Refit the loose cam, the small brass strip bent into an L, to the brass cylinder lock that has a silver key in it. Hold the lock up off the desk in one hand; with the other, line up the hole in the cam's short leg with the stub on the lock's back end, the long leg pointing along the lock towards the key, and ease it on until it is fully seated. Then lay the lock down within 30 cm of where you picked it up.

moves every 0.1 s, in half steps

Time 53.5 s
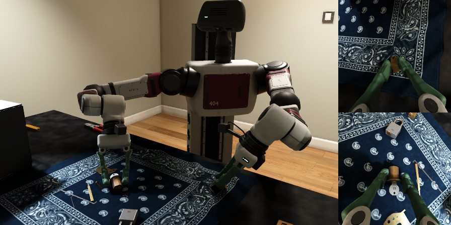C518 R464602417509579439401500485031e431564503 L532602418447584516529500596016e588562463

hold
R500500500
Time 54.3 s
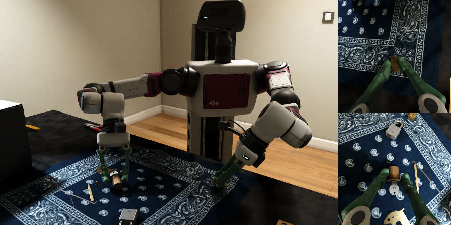C518 R464600417509579439401500485030e431562503 L532599418447584515528500596015e588561463

R519466493492490505500 L504452488508474497500
R534460483486482511500 L504438481511456495500
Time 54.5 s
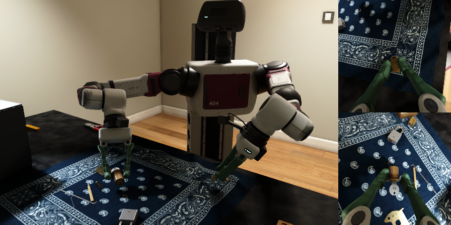C518 R466596417510577437402498482030e431561502 L533594417447584513519497598015e589558462

R549456477482476516500 L505426474513444494500
R557454474478474518500 L503424475515438498500
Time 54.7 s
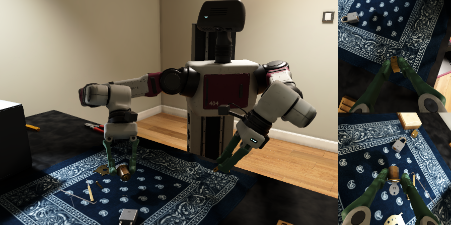C518 R471591414511574433404490473030e433563499 L533586414447585506498492600015e589555462

R560454475474474519500 L502426477516434499500
R558452476474476519500 L504428481515434502500
